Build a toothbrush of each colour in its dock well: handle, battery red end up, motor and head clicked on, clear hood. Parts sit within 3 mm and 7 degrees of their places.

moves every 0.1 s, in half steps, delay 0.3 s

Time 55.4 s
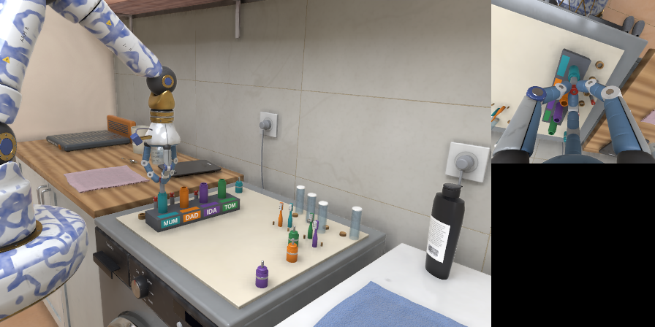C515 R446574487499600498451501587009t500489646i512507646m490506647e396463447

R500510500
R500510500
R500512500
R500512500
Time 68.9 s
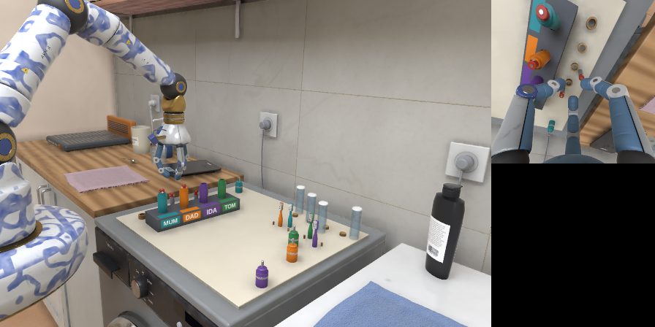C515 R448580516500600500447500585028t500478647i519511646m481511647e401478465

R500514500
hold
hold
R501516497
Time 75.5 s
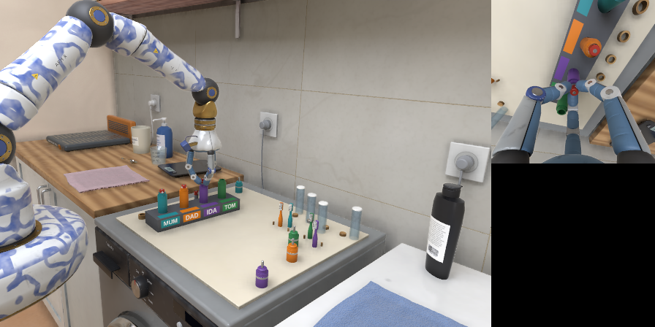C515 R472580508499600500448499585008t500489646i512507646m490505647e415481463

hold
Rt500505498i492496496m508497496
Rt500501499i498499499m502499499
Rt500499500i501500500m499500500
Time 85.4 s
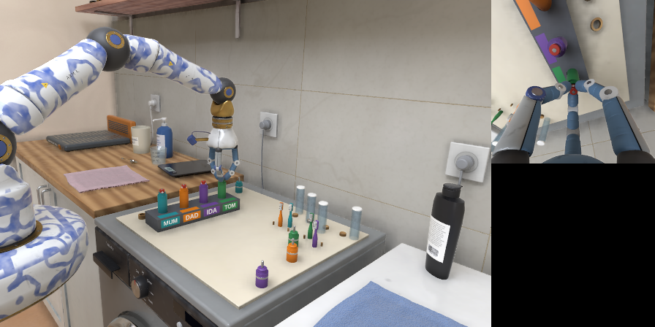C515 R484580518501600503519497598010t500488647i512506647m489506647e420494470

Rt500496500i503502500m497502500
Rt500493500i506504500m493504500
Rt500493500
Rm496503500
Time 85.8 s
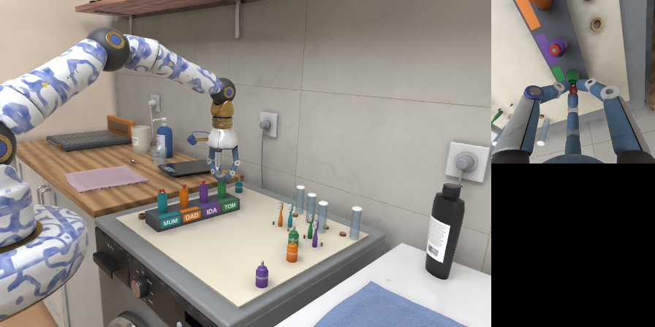C515 R484580518501600503519497598016t500484647i514507647m486508647e421494470

hold
hold
hold
hold
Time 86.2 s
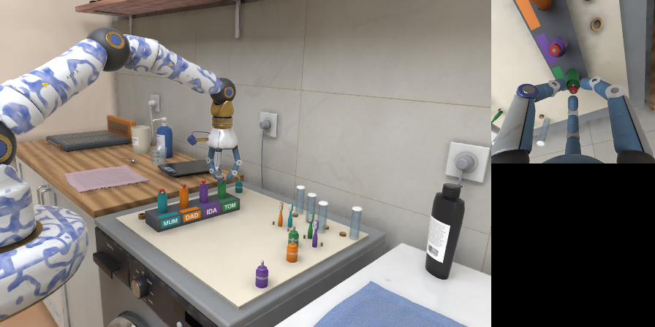C515 R484580518501600503519497598028t500478647i519510647m481511647e421494470

R500484500
R501468502t500498500i502502500m498501500
R504462514503494497500t500493500i506504500m494503500
R510468531505486491500t500493500
R519484555510474484500
R526500576515464480500
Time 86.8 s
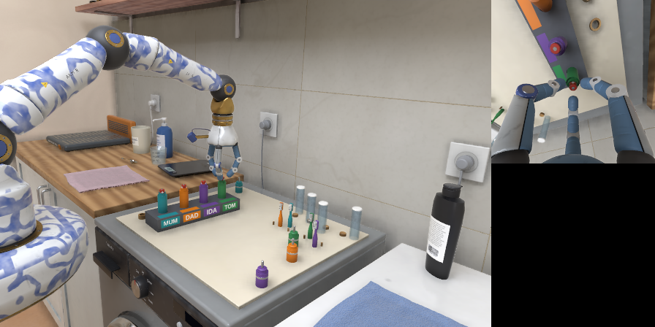C515 R484576518501600503518496598030t500477647i520511647m480512647e420492469

R530514590516460477500m499501500
R532524593517458475500
R532532589517460475500
R529536583516462477500
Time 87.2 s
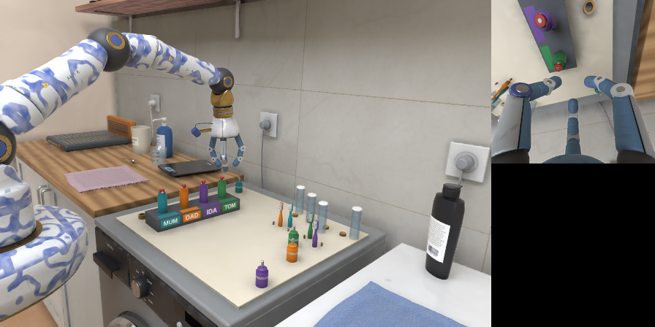C515 R488573531511599512497488599042t500471647i525514647m475514647e422497471

R526536572515468480500
R520536554512474483500
R512532532508484490500
R505526515
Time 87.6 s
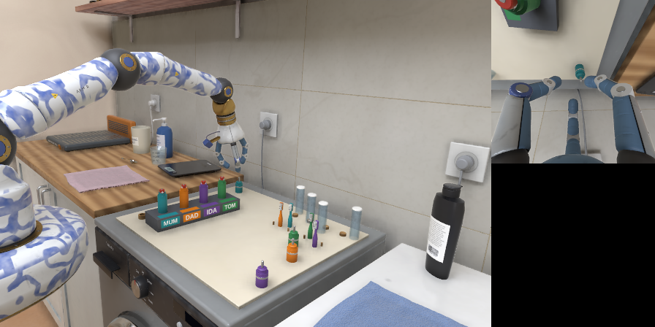C515 R494579549521594526467481593042t500471647i525514647m475515647e427510474

R502516504
hold
hold
hold
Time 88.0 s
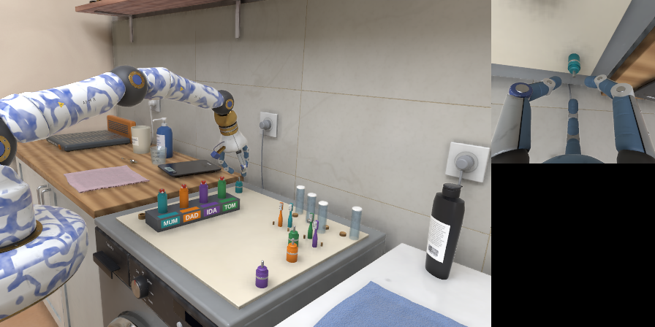C515 R497585555524591532458480588042t500471647i525514647m475515647e428515475

R502522499
R501542497
R501554497
R499550498
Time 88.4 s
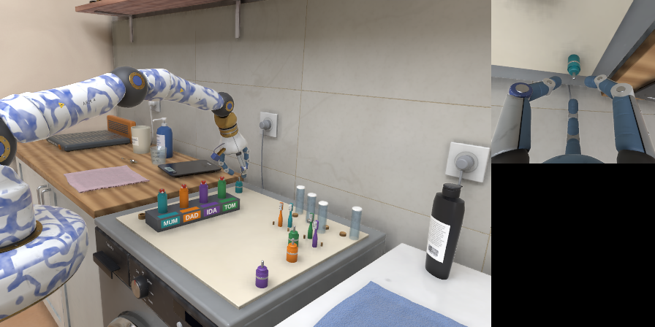C515 R497586556524591533458479588042t500471647i525514647m475515647e429515475

R500540500
R500528500
R500512500
R500504500
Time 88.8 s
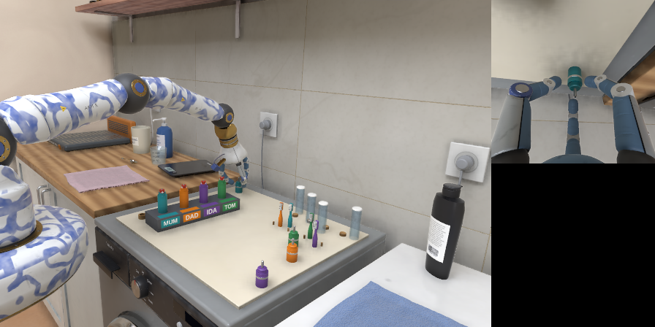C515 R497596555524591533458480588042t500471647i525514647m475515647e429520476

hold
Rt500503500i496498500m503498500
Rt500505500i494497500m505497500
Rt500505500
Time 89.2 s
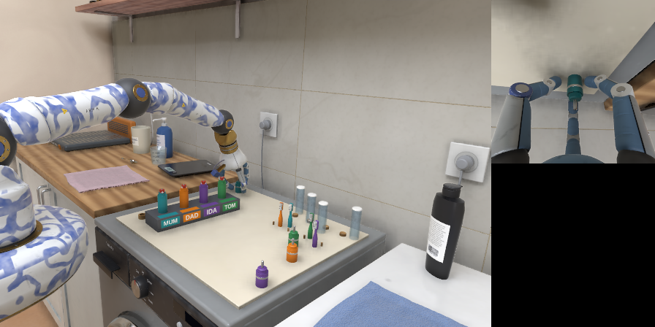C515 R497599555524591533458480588042t500471647i525514647m475515647e430521476

Rt500505500i494497499m505497500
Rt500505500i494497499m505497500
Rt500505500i495497500m505497500
Rt500505500i496497500m505497500
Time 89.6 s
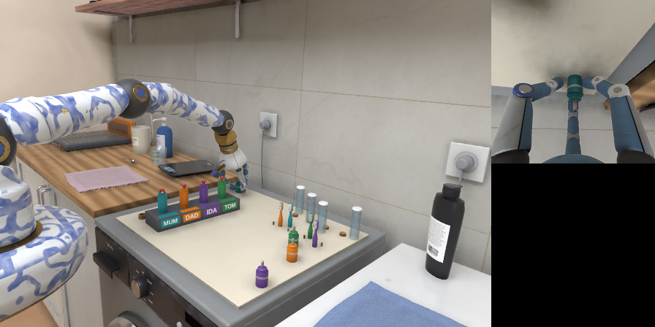C515 R497599555524591533458480588032t500476647i520512647m479512647e430521476

Rt500505498i493496497m507496497
Rt500518491i478487485m523487485
Rt500528482i466480471m535480471
Rt500531479i464479467m537479467
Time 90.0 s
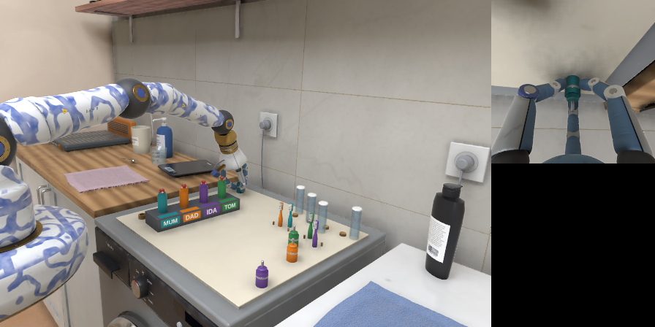C515 R497599555524591533458480588024t500480647i516510647m483510648e430521476

Ri465479469m535479470
hold
Rt500529481i465479469
hold
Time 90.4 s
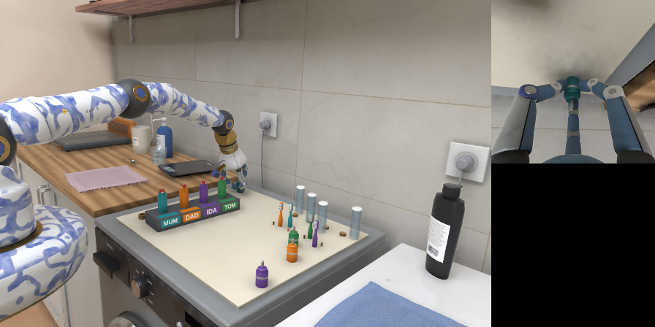C515 R497599555524591533458480588018t500482645i514509645m486509645e430521476

R500496500
R500482500
R498466496
R487448482e476440500
R473438466498498501500
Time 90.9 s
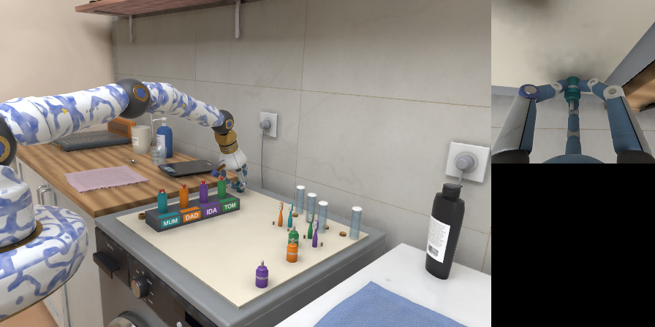C515 R497598555524591533458480588018t500482645i514509645m486509645e430521476

R458436447496500502500
R447444432495500502500
R441452424495500502500
R437458421495500502500
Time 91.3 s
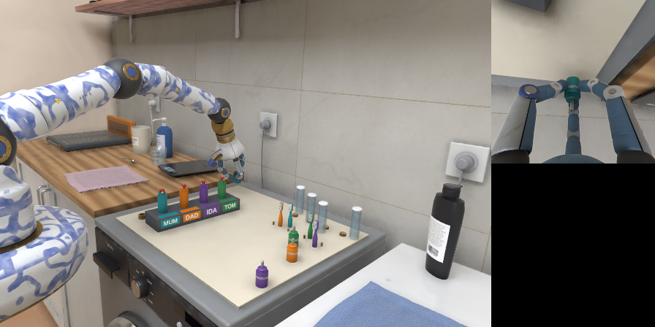C515 R492586549524592532457480588018t500482645i514509645m486509645e423504474

R438462418493500503500m533478472
R438466416493500503500
R438468416493500503500e451430450
R438472416493500503500e452436447
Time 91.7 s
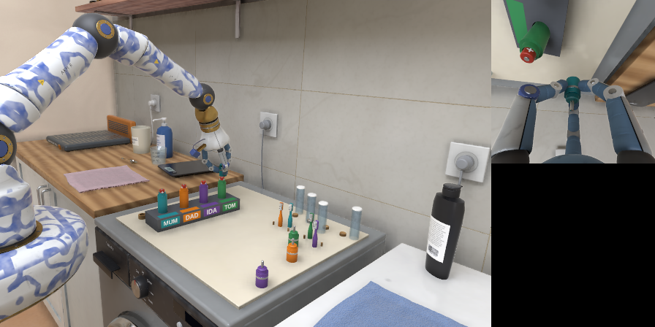C515 R480578533523593530458482589018t500482645i514509645m486509645e413482465

R436474417494500505500e455442444
R435478415494500505500
R437480415493500503500
R437484415
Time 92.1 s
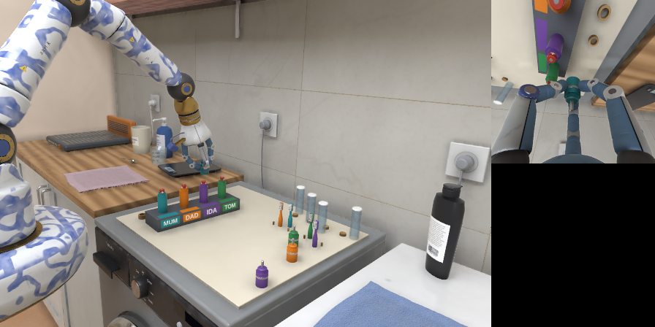C515 R467572515521594527458484589018t500482645i514509645m485509645e403468453

R438488418495500502500
R442494421493500503500
R450506435
R462516451495500502500
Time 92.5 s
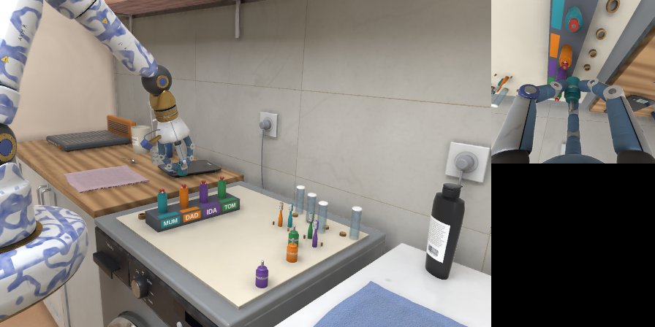C515 R454568498520595524458486590018t500482645i514509645m485509645e395459438

R481522473
R495522489
R499514498
R499506498
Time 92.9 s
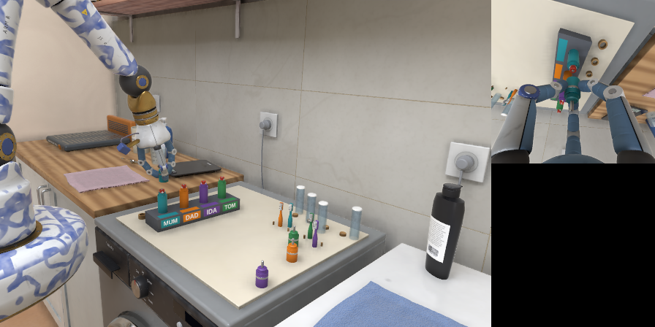C515 R446571487519596522459488590018t500482645i514509645m485509645e393455431

Ri465478468
R500500500
hold
hold
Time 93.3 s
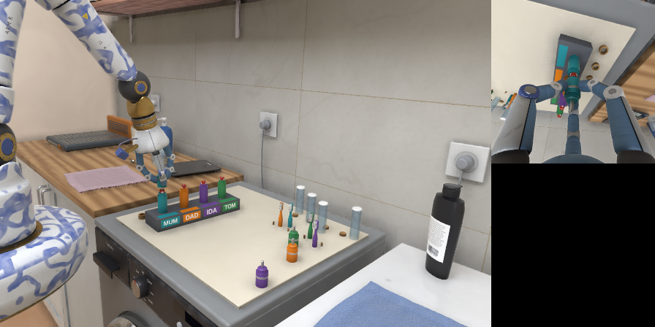C515 R446573487518596521459488590018t500482645i514509645m485509645e393456432

R500502500
R500506500
R500510500
R500510500
R500512500
R500512500
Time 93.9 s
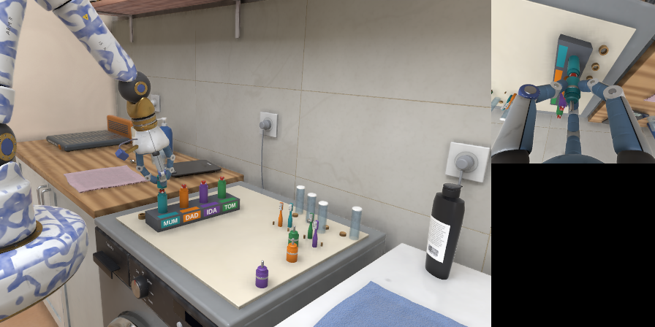C515 R445574487518596521459488590018t500482645i514509645m485509645e394456433

R500512500
R500510500
R500510500
R500510500
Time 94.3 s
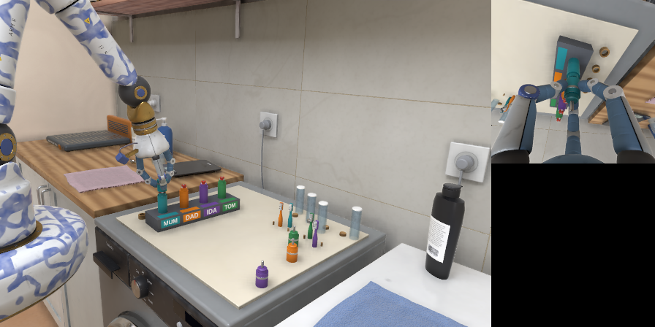C515 R445577487518596521459488590018t500482645i514509645m485509645e394457435

R500512500
R500512500
R500514500
R500516500
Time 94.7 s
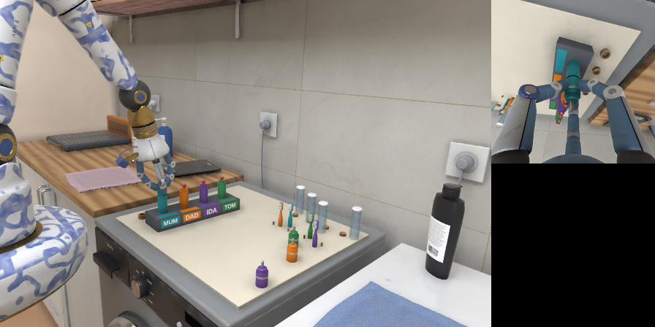C515 R446579487518596521459488590018t500482645i514509645m485509645e395458437

R500520500t500530481i467477469m533478473
R501524502t500529481i466479470m535479470
R499528503
R499532503
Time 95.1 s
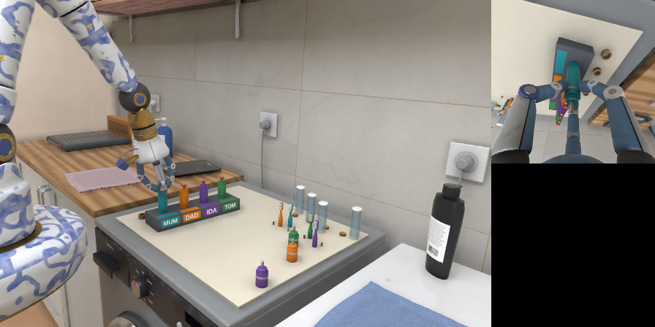C515 R446580487519596522459488590018t500483645i513509644m485509645e396458437

R501500502498500501500
hold
hold
hold
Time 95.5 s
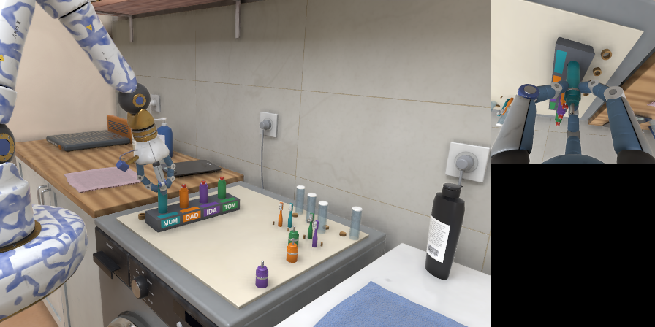C515 R446580487519596522459488590018t500484644i512511644m484510644e396458437

hold
hold
R497498499
R499494498
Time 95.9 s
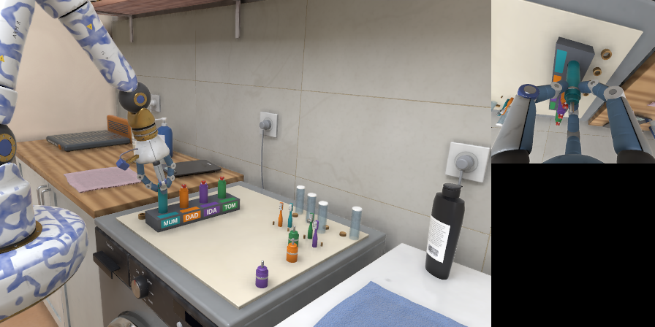C515 R446580487519596521459488590018t500483644i513510644m485510644e396458437

R500490500
R500490500
R500494500
hold
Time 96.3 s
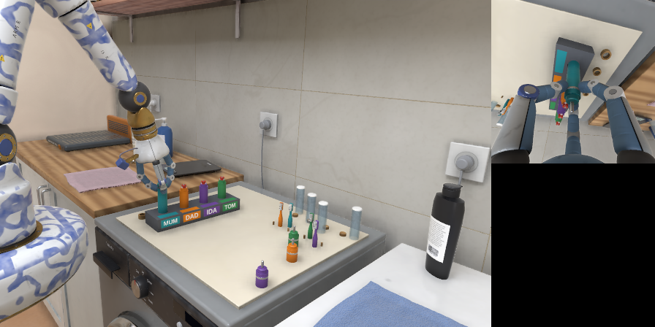C515 R446579487519596521459488590018t500483644i513510645m485509645e395458436

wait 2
R500504500
R500510500t500522487i473483479m528483480
Rt500508497i490494495m511494495
R500504500t500499500i500500501m500500501
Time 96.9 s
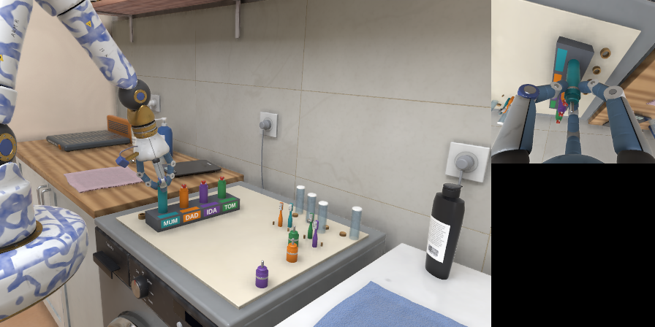C515 R446578487519596521459488590018t500483644i513510645m485509645e395458436

Rt500499500i501501500m499501500
Rt500499499i501501499
Rt500499499i501501499m499501499
Rt500494500i506503500m495503500
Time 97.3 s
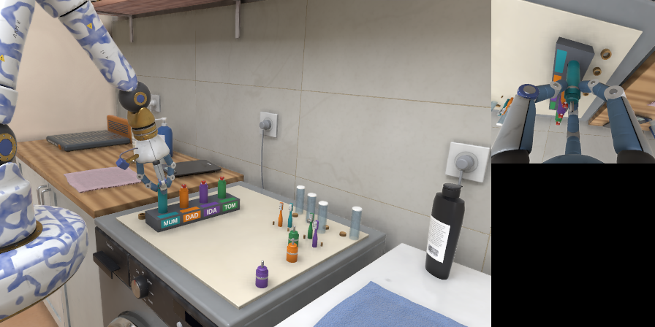C515 R446579487519596521459488590022t500481645i514511646m483510646e395458437

Rt500491501i510504501m492504501
hold
Rt500496501m496502501
Rt500499501i502500501
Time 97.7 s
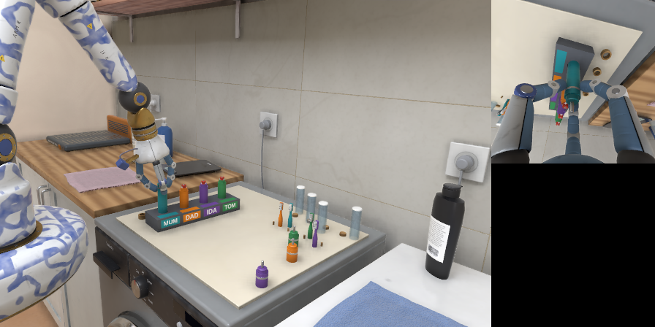C515 R446580487519596521459488590029t500477645i518513645m480512645e396458437

hold
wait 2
R500482500
R500462500
R502440499
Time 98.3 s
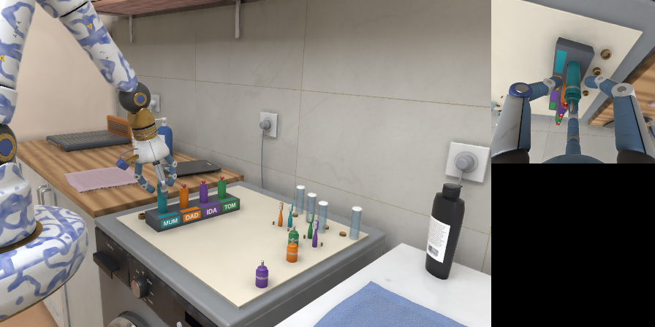C515 R446580487519596521459488590042t500471646i525515647m475515646e396458437

R507428497
R527432488496502502500t500504499i494496498m505497499
R550446475495502504500t500501500i499499500m501499500
R576468463494504505500t500505499i493496498m507496498
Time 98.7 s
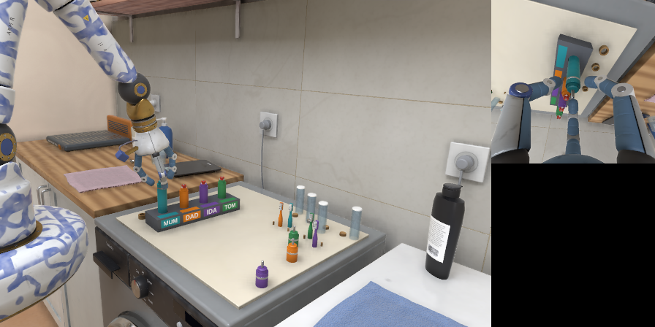C515 R446570487519596522459488590042t500471646i525515647m475515646e392455429

R593488453494506507500t500499501i502501501m498501501
R599502448493506508500m498501501
R601512447493506508500e548522548
R599518448494506505500
